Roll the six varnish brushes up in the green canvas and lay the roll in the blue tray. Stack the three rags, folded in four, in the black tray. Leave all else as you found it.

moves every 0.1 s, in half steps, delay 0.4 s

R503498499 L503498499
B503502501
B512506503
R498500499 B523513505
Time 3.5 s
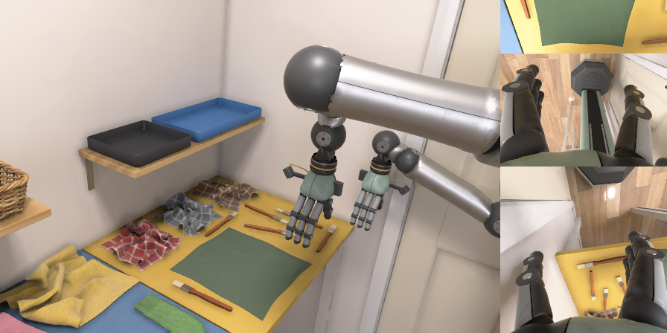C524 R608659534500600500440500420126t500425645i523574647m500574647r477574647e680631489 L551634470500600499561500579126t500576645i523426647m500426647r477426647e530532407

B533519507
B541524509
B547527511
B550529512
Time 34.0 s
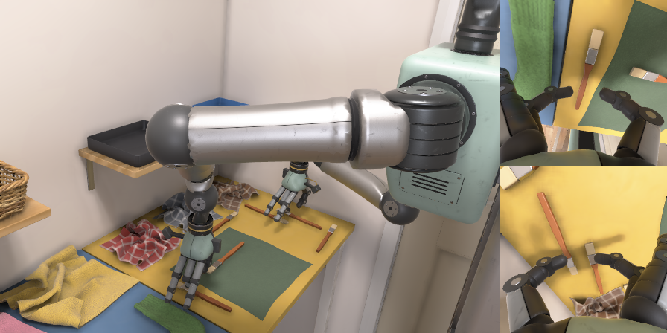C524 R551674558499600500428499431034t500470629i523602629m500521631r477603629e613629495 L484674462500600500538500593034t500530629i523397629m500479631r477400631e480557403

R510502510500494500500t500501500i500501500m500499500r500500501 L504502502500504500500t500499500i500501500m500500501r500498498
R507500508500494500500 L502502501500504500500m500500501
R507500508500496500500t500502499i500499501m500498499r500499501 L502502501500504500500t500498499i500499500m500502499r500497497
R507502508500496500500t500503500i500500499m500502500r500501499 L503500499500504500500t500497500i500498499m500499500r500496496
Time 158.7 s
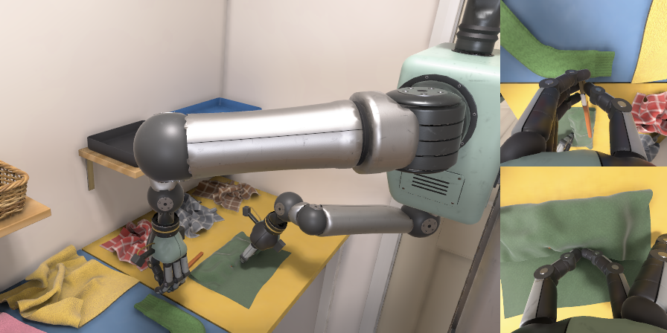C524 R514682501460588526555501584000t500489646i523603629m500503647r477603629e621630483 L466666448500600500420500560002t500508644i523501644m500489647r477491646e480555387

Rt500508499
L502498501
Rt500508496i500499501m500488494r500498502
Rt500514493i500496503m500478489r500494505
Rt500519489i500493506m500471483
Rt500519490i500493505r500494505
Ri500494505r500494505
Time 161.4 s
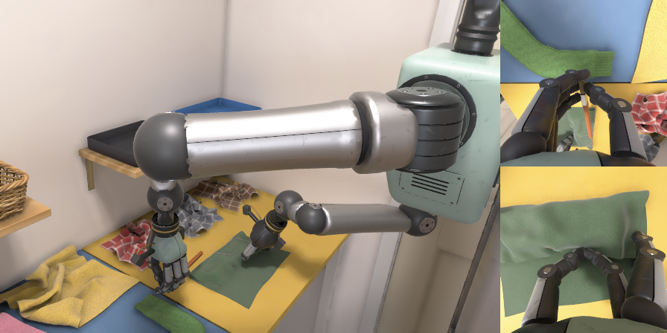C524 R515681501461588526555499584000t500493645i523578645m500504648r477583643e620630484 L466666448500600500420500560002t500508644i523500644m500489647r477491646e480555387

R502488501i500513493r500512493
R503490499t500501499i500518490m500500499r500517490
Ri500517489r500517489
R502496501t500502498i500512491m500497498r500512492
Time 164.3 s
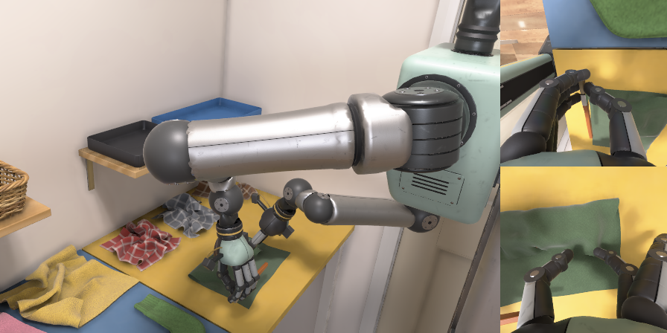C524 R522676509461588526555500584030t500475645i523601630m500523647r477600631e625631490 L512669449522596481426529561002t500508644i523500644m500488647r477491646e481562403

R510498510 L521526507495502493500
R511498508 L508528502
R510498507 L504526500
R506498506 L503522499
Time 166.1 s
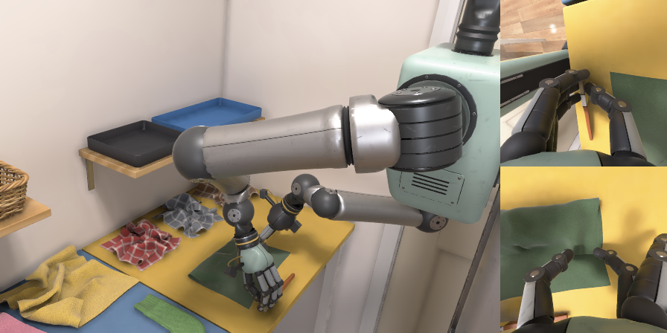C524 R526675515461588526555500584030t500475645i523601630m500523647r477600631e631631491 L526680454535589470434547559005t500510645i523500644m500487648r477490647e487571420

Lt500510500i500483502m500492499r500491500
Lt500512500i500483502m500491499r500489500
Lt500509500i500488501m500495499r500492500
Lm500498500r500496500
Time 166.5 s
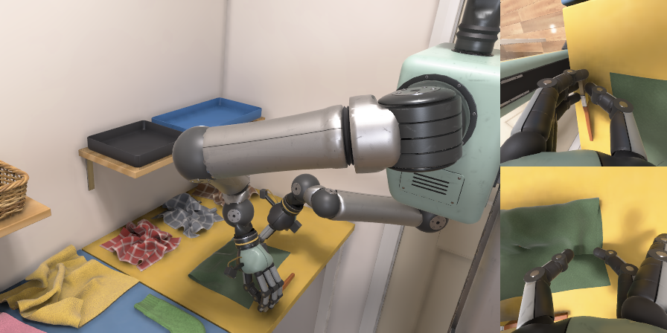C524 R526675515461588526555500584030t500475645i523601630m500523647r477600631e631631491 L526680454535589469434547559010t500512645i523496644m500485648r477488647e487571420

Li500497500
Lm500501500
hold
hold
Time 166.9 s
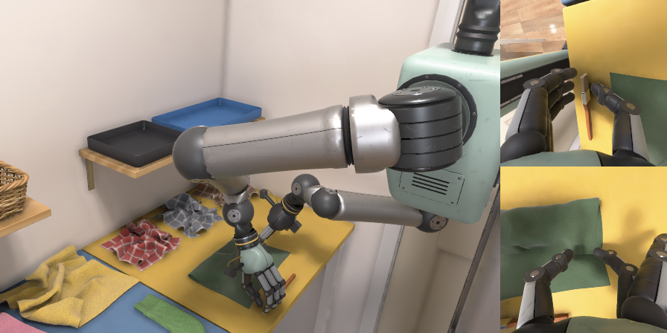C524 R526675515461588526555500584030t500475645i523601630m500523647r477600631e631631491 L526680454535589469434547558027t500523645i523480646m500477647r477478647e487571420

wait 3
L501494498
L500486500
L499474502
L498466504500502500500
L493468505501508503500
L489474508503514506500e497464519
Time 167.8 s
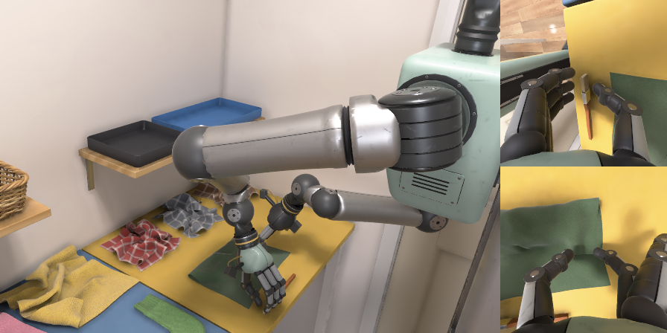C524 R526675515461588526555500584030t500475645i523601630m500523647r477600631e631631491 L526679454535589470434546559028t500523645i523479646m500478647r477478647e487570420

L487482511507522508500e499456527
L486490513509528509500e503464529
L485494512510532510500
L485494512511532513500
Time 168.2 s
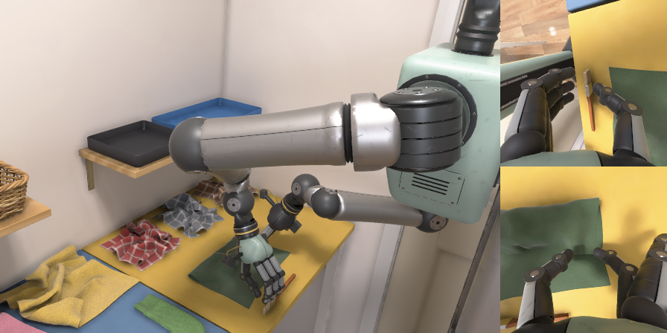C524 R526675515461588526555500584030t500475645i523601630m500523647r477600631e631631491 L524673455531590469436544563028t500523645i523479646m500478647r477478647e486564421

L483494511511532513500
L484494509510532512500
L485494512510532510500e502492508
Re501498503 L485496512512532511500e501494503
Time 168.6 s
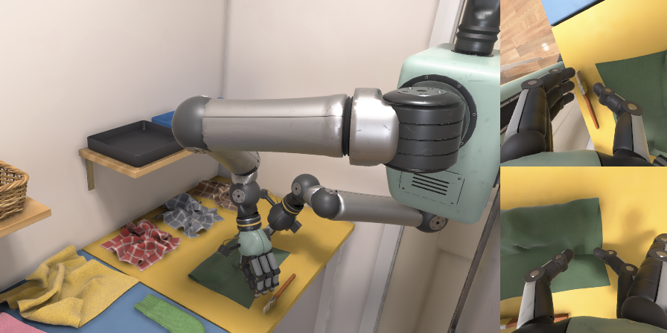C524 R526675515461588526555500584030t500475645i523601630m500523647r477600631e631631491 L520671458517594470449534579028t500523645i523479646m500478647r477478647e486558426

L484496509511530513500
L483494511510530512500
L483494511510532512500
L483496511511532513500
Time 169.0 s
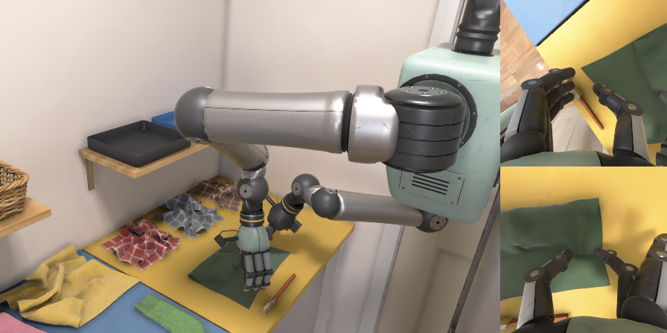C524 R526675515461588526555500584030t500475645i523601630m500523647r477600631e631631491 L515670461503597476468524592028t500524645i523479646m500478647r477478647e487555428

L483496511512532511500
L483494511510530510500
L484494509510530512500
L484494509511532513500e494500486
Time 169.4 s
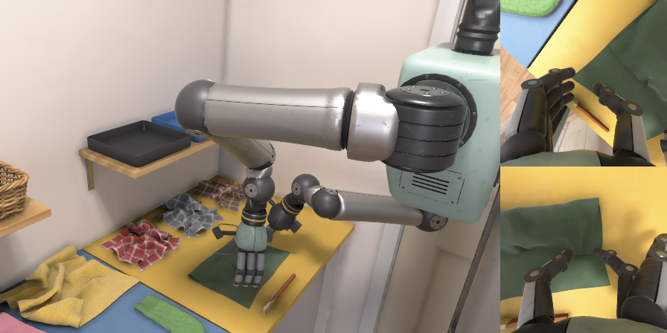C524 R526675515461588526555500584030t500475645i523601630m500523647r477600631e631631492 L511670464489598484489514598028t500524645i523479646m500478647r477478647e487552429

L484496509512532511500e492502477
L482496509510530510500e490506472
L481494510510530512500e487512466
L483496511512532511500e488512459
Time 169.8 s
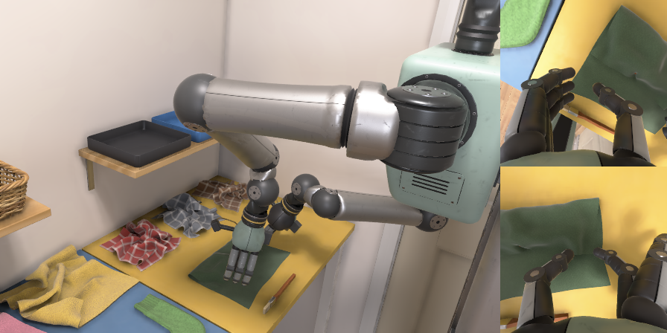C524 R526675515461588526555500584030t500475645i523601630m500523647r477600631e631631492 L506669467478598496513507599028t500524645i523479646m500478647r477478647e486551427

L484496509512530511500e487510457
L485496508510526510500e489514456
L490496506507520508500e491510466
L493496505504514505500e497502480
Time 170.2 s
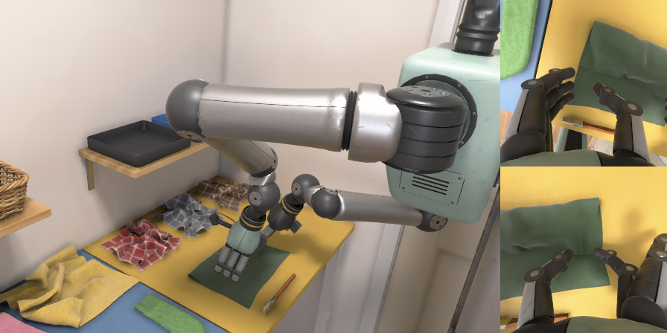C524 R526675515461588526555500584030t500475645i523601630m500523647r477600631e631631492 L502668470472595510536501593028t500524645i523479646m500478647r477478647e483552420

hold
hold
hold
Li500499501r500499500
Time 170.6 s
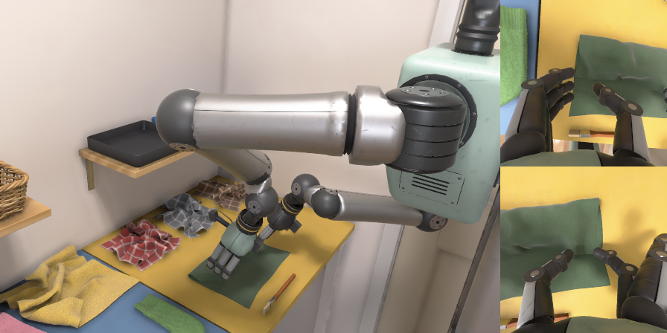C524 R526675515461588526555500584030t500475645i523601630m500523647r477600631e631631492 L499668471469593520550498587028t500524645i523479646m500478647r477478647e482554413

Lt500508503i500487503m500493502r500489503
Lt500525505i500463503m500476504r500462503
Lt500538504i500436492m500459503r500436492
Lt500543499i500438486m500456498r500438485
Li500458484m500468495
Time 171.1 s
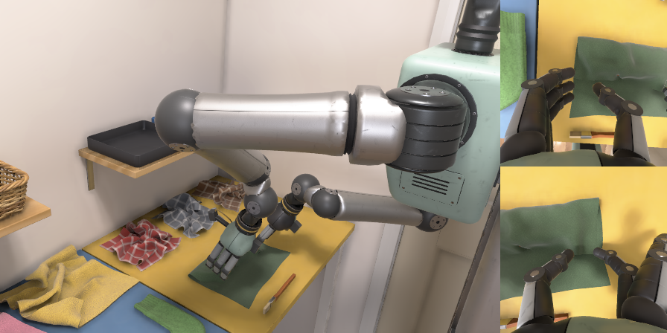C524 R526675515461588526555500584030t500475645i523601630m500523647r477600631e631631492 L499668471469593520550498586029t500524645i523476647m500477647r477476647e482554413

Lt500519496i500482490r500481489
Lt500511496i500493494r500489492
Li500494495r500491493
Rt500499500m500501500 Lt500503498i500490492m500502500
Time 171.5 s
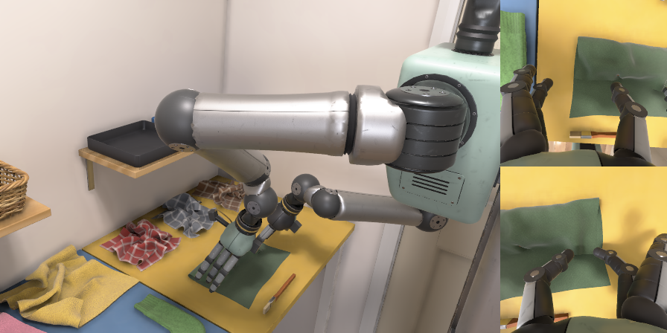C524 R526675515461588526555500584030t500475645i523601630m500523647r477600631e631631492 L499668471469593520550498586114t500565649i523409638m500433649r477410639e482554413

Rt500496500m500503500 L500500500t500497499m500506500
L502502501t500493499m500509500
R500500500498500499500t500497500 L502504501t500490500m500510500
L501504503t500490500m500511500
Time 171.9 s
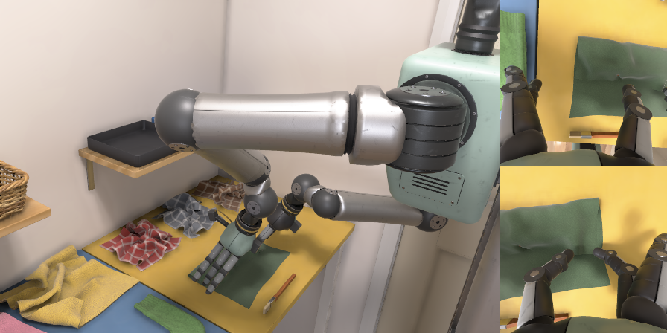C524 R526675515461588526555500584030t500475645i523601630m500523647r477600631e631631492 L499668471469593520550498586126t500574645i523405635m500427646r477399630e481554413

R501500498498500499500 L501506503t500491500m500511500
R501502498 L501506503t500493500m500511500
R498502499499500497500 L501506503t500494500m500511500
L501506503t500494499m500512500
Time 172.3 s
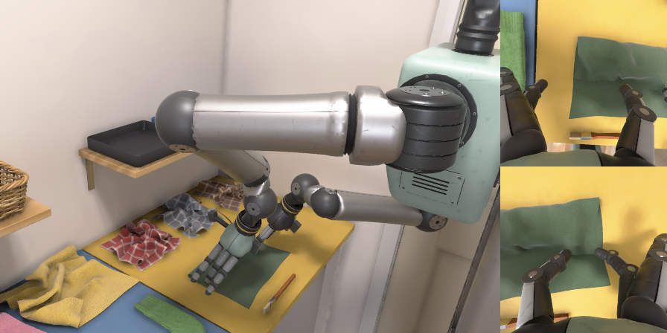C524 R526676515461589525555500584036t500472645i523601630m500526647r477600631e631631492 L499669472469593520550498586108t500565645i523398630m500439647r477398629e482554413

R500500500 L501508503t500493499m500512500
R502502501498500499500 L503508504t500492499m500512500
R501502498 L503506504t500491500m500512500e501512498
R501502498499500497500 L501506503t500491500m500512500e500518491
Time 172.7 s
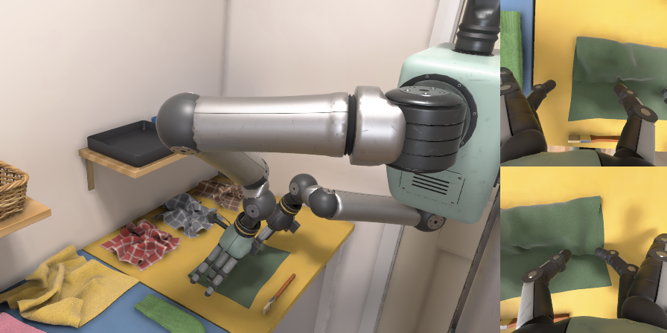C524 R526676515463589525555500584036t500472645i523601630m500526647r477600631e629631492 L498670472469593520550498586088t500557645i523398630m500452647r477398629e482556414

R500502500499500497500 L500506504t500491500m500511500e500518491
R500502500 L500508504t500491500m500505500e502520492
R500500500498500499500 L501506503t500491500m500505500
R501500498 L502506501t500490500
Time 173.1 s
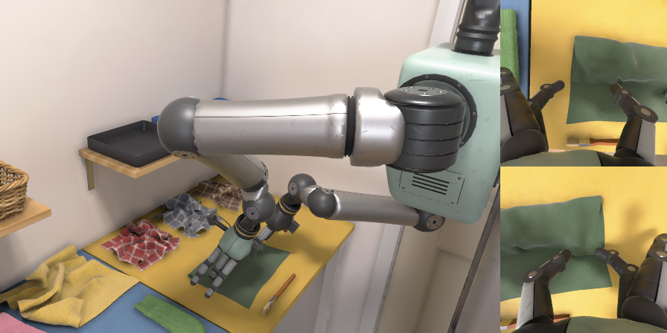C524 R526677514464590524555500584036t500472645i523601630m500526647r477600631e628631492 L498672473469593520550498586065t500548645i523398630m500466647r477398629e482558413

R498500499499500497500 L501506503t500489500
R500502500 L501508503t500499500m500502500
R500502500498500499500 L500508504t500497499i500501500m500507498r500502501
R501502498496500498500 L500506504t500499500i500499499m500499500r500499500
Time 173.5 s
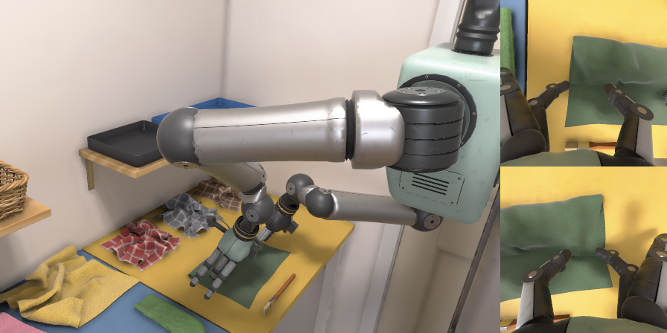C524 R525677515465591523555500584036t500472645i523601630m500526647r477600631e628631492 L498674474469593520550498586049t500539645i523398630m500473647r477398629e483561412

R501500498 L501506503t500495500m500499500
R500500500499500497500 L501508503
R500502500 L501508503t500495500
R500502500 L501506503t500497499i500498498m500504499r500500501
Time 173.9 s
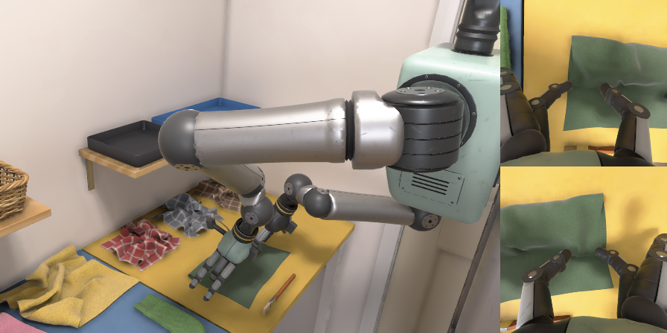C524 R525678514466592522555500584036t500472645i523601630m500526647r477600631e626631492 L498676475469593520550498586040t500534645i523400632m500477646r477399630e483562413

R501502498498500499500 L503506504t500493498i500501501m500512497r500504504
R501502498 L504506502t500500501i500498498m500499500r500500501
R500504500 L502508501t500500501i500497497
R502508501 L500510500i500497497
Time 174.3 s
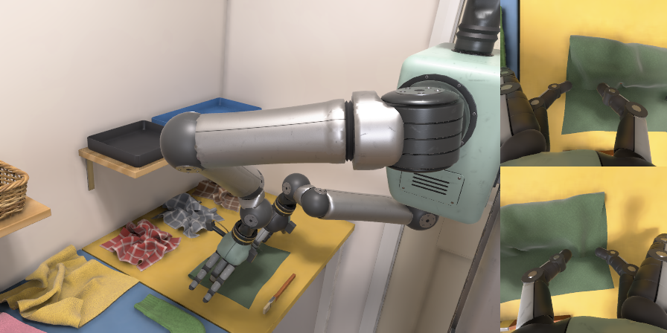C524 R524679515468592521555500584036t500472645i523601630m500526647r477600631e625631493 L497678476469593520550498586038t500530645i523399631m500474646r477397629e483563414

R503510499 L500510500i500497497m500496501r500498498
R503510499 L502508501
R501508498500500500500 L502508501
R503508499 L503508499
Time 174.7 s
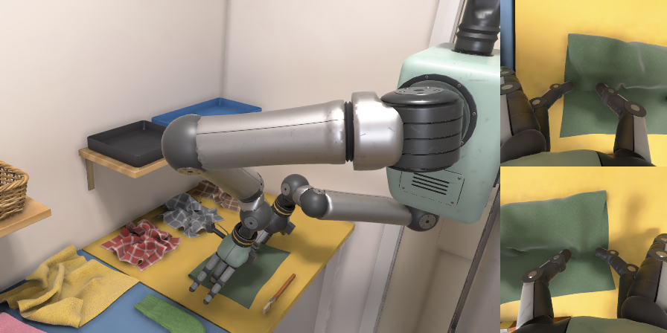C524 R524680514468592521555500584036t500472645i523601630m500526647r477600631e625631491 L497680476469593520550498586035t500528645i523400631m500476646r477399631e484564414

R502506501 L503506499
Rm500501500
L503502499r500497497
hold
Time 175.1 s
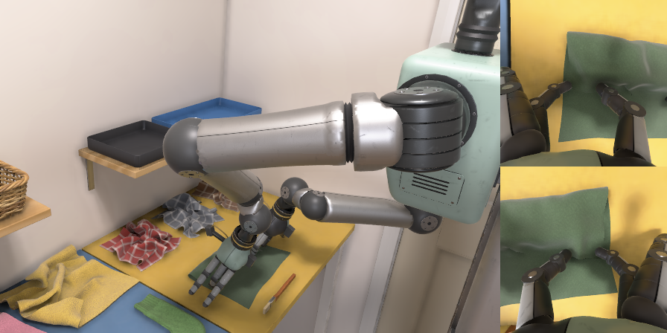C524 R524682514468592521555500584036t500472645i523601630m500526647r477600631e625631488 L497682476469593520550498586037t500529645i523400631m500474647r477399631e484566415

R503504499m500501500
hold
hold
Rt500503500m500497500r500502498 Lt500497500i500497498m500502501r500498498
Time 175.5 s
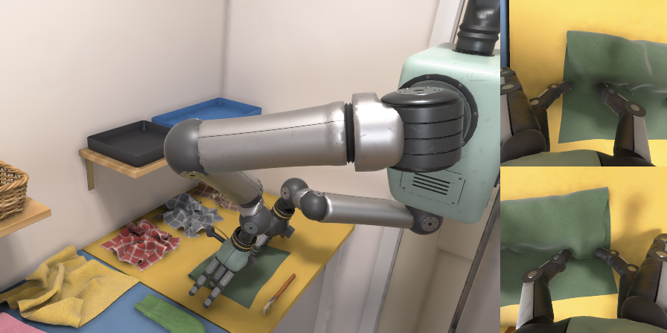C524 R524683514468592521555500584036t500472645i523601630m500526647r477600631e625631487 L497683476468593520550498586037t500529645i523400631m500474646r477399631e484566415

R503504499t500505500m500495500 L504502502t500495500m500504501
R501504498 Lt500495500
Rt500505500m500495500 L505502503t500495500m500505500
R503504499t500505500m500495500 Lt500495500m500506500
R503504499t500505500m500495500 L504502505t500495500
R503504499t500505500m500495500 Lt500495500m500505500
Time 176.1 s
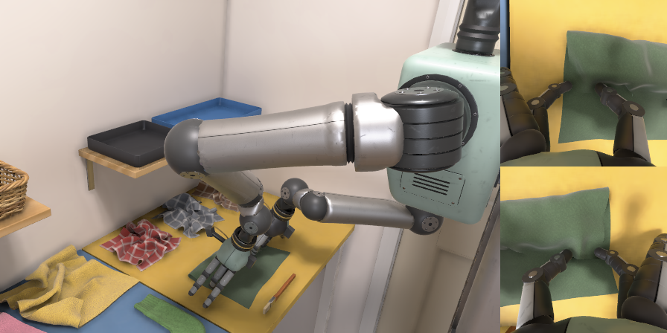C524 R524683514468592520555501584031t500474645i523601630m500523647r477600632e625631487 L497683476468593520550499586032t500525645i523398630m500475647r477400631e485566415

R503504499t500506500m500495500 L505502503t500495500m500505500
Rm500495500 Lt500495500m500505500
R502506501t500506500m500495500 L504502502t500495500m500505500
Rt500506500m500495500 L504502502t500495500m500505500
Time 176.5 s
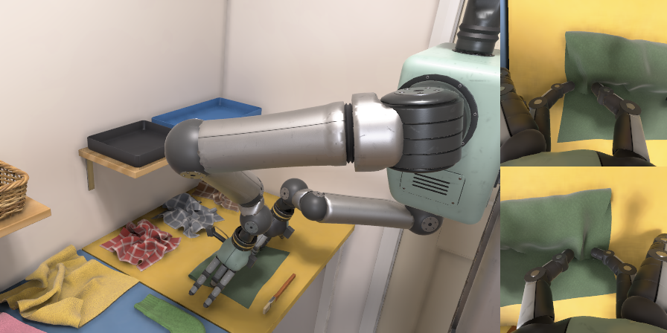C524 R523682513468592520555501584024t500477645i523601630m500518647r477600632e625631487 L497683477468593520550499586023t500520645i523397629m500480647r477400631e485567416

Rt500506500m500495500 Lt500495500m500505500
Rt500506499m500495500 Lt500494500m500505500
R505506503t500507499m500495500 Lt500494500m500505500
Rt500507499m500495500 Lt500494500m500505500
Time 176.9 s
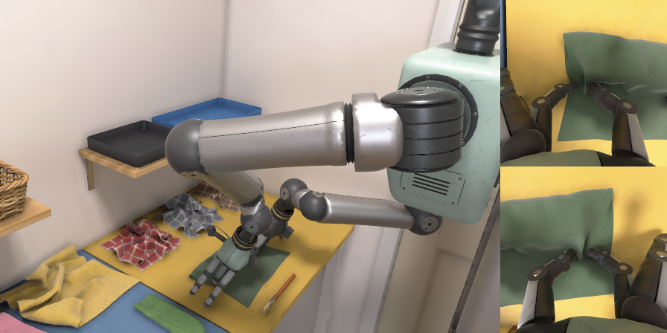C524 R523682513467592520554501584015t500480645i523601630m500512647r477600632e624631487 L498683477468593520550498586014t500516645i523397629m500484646r477400631e485567416

Rm500495500 Lt500494499m500505500
Rt500506500m500494500 Lt500494499m500505500
Rm500494500 Lt500494499m500505500
Rt500506499 Lt500494500m500506500
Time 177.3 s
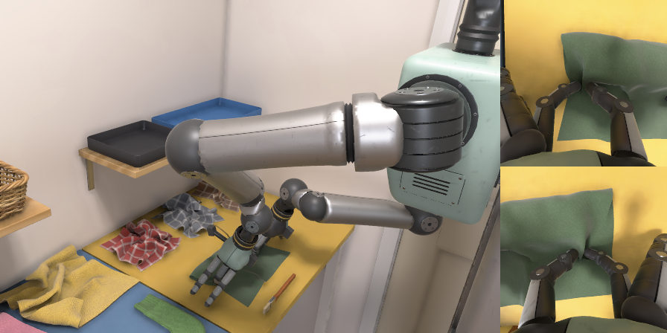C524 R523682513467592520555501584005t500485645i523601630m500507647r477600632e624631487 L498683478469593521550498586004t500511646i523397629m500489647r477400631e485567416

Rt500507499 Lt500498499m500502499
R504506502t500505499m500497499 L499502497t500492496i500502502m500511495r500498498
R504504502t500508497m500489495 L499500497t500485493i500506505m500521490r500501501
R504500502t500514494i500498502m500479489r500499500 L499496497t500480490m500527485r500505504
R504494502t500519491i500494505m500472483r500496503 L500490500i500506505r500507505
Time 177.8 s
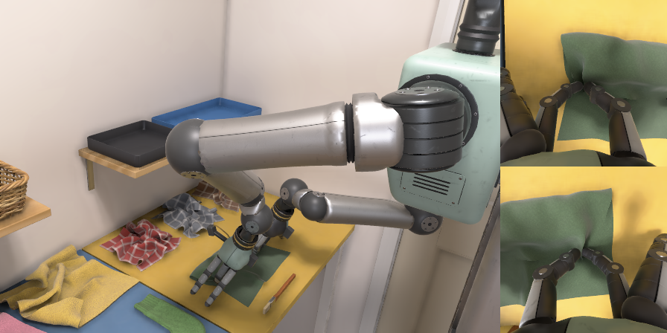C524 R523682513467592520555501584000t500486646i523601630m500504648r477599632e624631487 L498682478469593521550498586000t500509646i523397629m500491648r477400631e485567416

R502486501i500492507r500494505 L502486501i500506505r500507505
R500482500t500516493i500492506m500476487r500495504 L502484501t500485493i500506505m500522489r500507505
R502482501t500511495i500493505m500484492r500496502 L500484500t500493497i500507505m500512494r500507504
R500482500t500510496i500495503m500485493r500497502 L500484500i500506504m500513494r500507504
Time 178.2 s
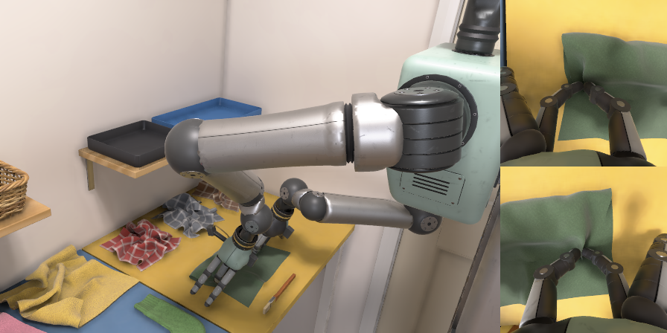C524 R523682513468593520555500584000t500487646i523601631m500504648r477598634e624631489 L498682477469593520550498586000t500508646i523402633m500492647r477403634e485566416

R500482500 L502482501t500491496i500503502m500516492r500506503
R500484500r500495503 L502482501t500489494i500504502m500519490r500506503
R502484501i500503498r500496502 L501486498t500490495m500518491r500506503
R502486501 L503490499t500489494i500502501m500520490r500504502
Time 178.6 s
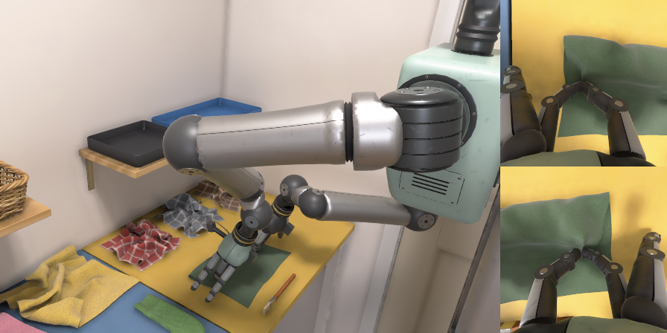C524 R523679514468593521555500584000t500487646i523589640m500504648r477590639e623631493 L498679477469593520550498586000t500505645i523409639m500494647r477412640e484564415

R501492498r500497501 L502492501i500503502m500521489
R501494498r500496502 L502494501t500494497i500507504m500513494r500507503
Rr500495502 Lt500499499i500505503m500505498r500505502
Rr500495502 Lt500500499i500499499r500497499
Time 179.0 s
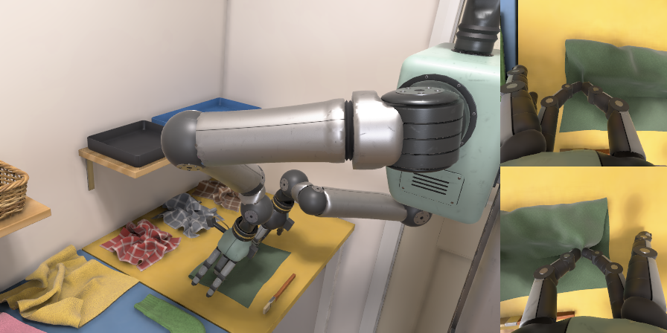C524 R523676514468592521555500584000t500487646i523584643m500504648r477585642e622631498 L497676477469593520550498586000t500505645i523414641m500493647r477419643e483562415

Li500495496r500490495
Rr500497501 Lt500499499i500494496m500504498r500489495
Lt500508500i500491494m500495499r500488493
L503500499t500521500i500488492m500481500r500487491
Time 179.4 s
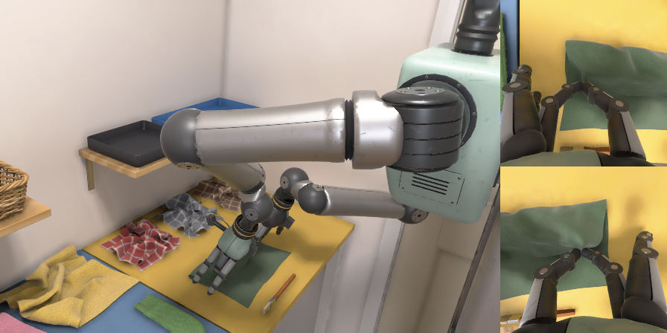C524 R523675514468593521555500584000t500487646i523585642m500504648r477581644e621630499 L498675478469593520550498586000t500506645i523419644m500493647r477424646e483562415

Lt500526500i500487491m500474500r500485489
Lt500522500i500490493
Lt500513500i500493494m500488500
Lr500498498
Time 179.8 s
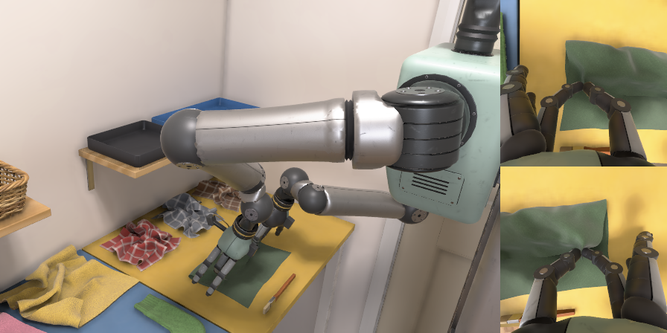C524 R523675514468593521555500584000t500487646i523585642m500504648r477578645e621630499 L497675478469593520550498586000t500510645i523411639m500492647r477411639e483562415

Lt500502500i500498498
R501500498
L500500500m500500499r500498498
L500502500
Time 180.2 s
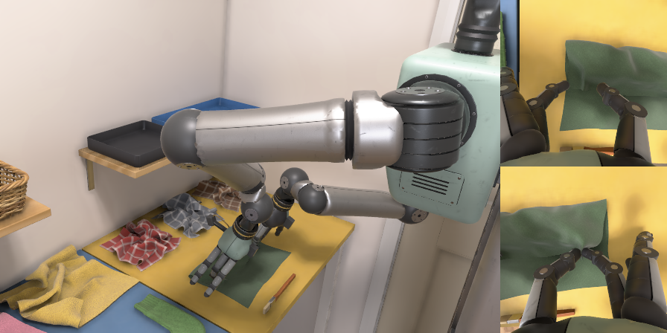C524 R523675514468593521555500584000t500487646i523585642m500504648r477577645e621630499 L498675478469593520550498586047t500533645i523399631m500468647r477398629e483562415

R501498498 L503504499t500499500m500501500
R501500498 L503504499m500501500r500496497
R499500497 L502502501
R500500496 L502502501r500498498
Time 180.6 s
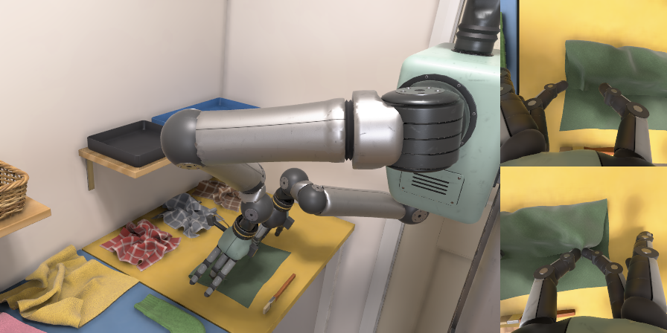C524 R523675513468593521555500584000t500487646i523585642m500504648r477577645e621631499 L497675478469593520550498586048t500534645i523398629m500468647r477400632e483562415

L503504499
R502500496 L503504499
L502502501
R499500497 L502502501
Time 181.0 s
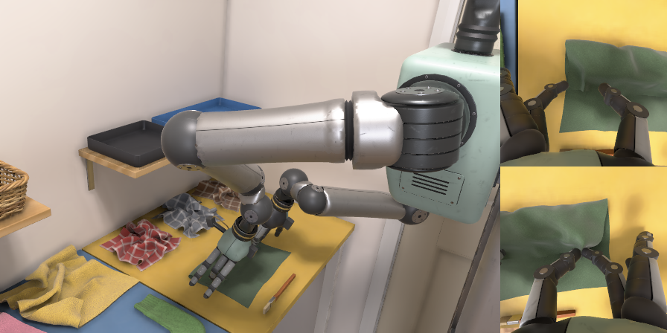C524 R523675513468593521555500584000t500487646i523586642m500504648r477577645e621631498 L497676478469593520550498586047t500533645i523398629m500469647r477398629e484563415

R499500497 L503504499
L503504499
R501500498 L502502501
R499500497 L502504501
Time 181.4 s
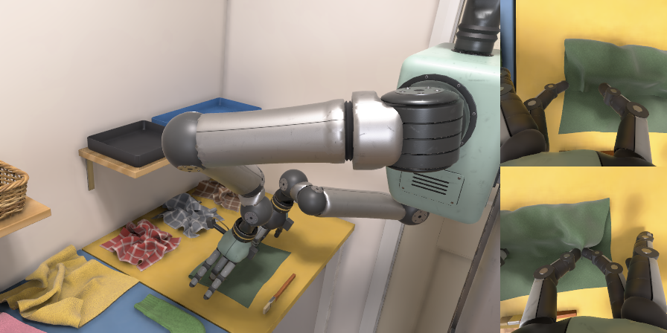C524 R522676513468593521555500584000t500487646i523586642m500504648r477577645e621631498 L497677478469593520550498586046t500533645i523398629m500469647r477397629e484564415

L503506499
R501500498 L501506498
R502500496 L500506500
R502500496 L502508501
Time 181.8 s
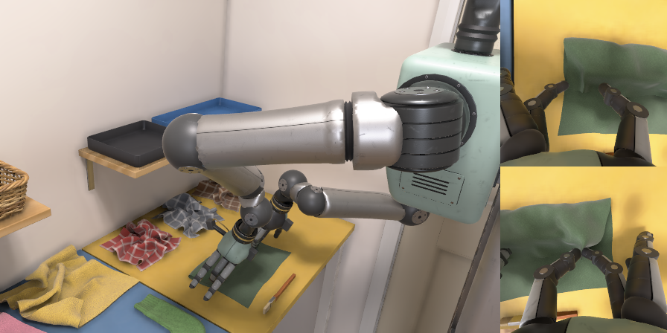C524 R522676512468593521555500584000t500487646i523586642m500504648r477577645e621631497 L497679478469593520550498586046t500533645i523398629m500469647r477397629e484565416

R499500497 L503510499
L503510499
L503508499
R501498498 L503506499
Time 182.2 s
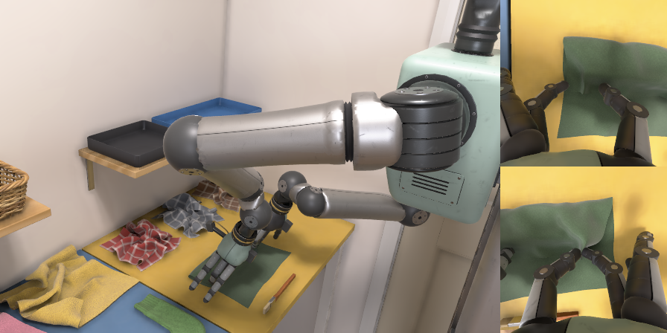C524 R522677512468593521555500584000t500487646i523586642m500504648r477577645e621631496 L497680478469593520550498586046t500533645i523398629m500469647r477397629e484566416

L501504498
hold
R501500498 L502504501
hold
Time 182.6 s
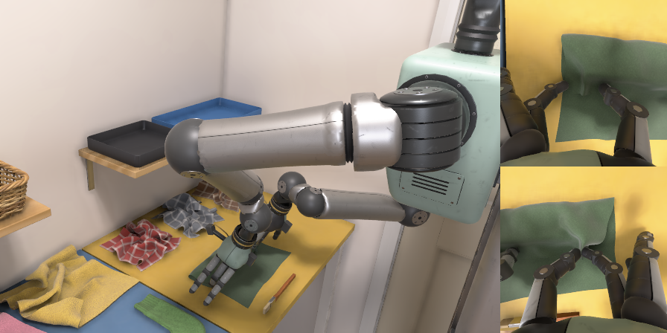C524 R521677511468593521555500584000t500487646i523586642m500504648r477577645e620631496 L498683478469593520550498586046t500533645i523398629m500469646r477397629e485567416

hold
Lm500500501
Lt500498500m500501501
Lt500495500m500504501
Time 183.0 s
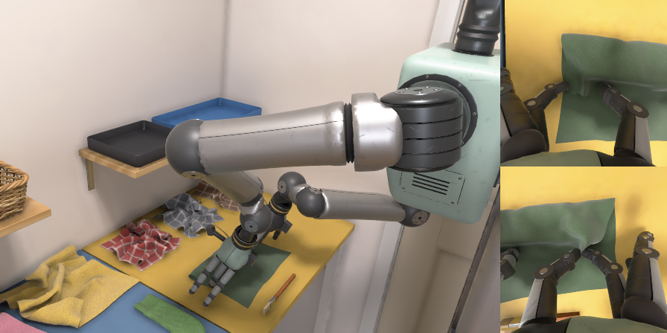C524 R521677511468593521555500584000t500487646i523586642m500504648r477577645e620631495 L497683478468593520550499586046t500533645i523398629m500469646r477397629e485567416

hold
Lt500495500
Lt500495500m500504501
R502498501 Lt500495500m500505500
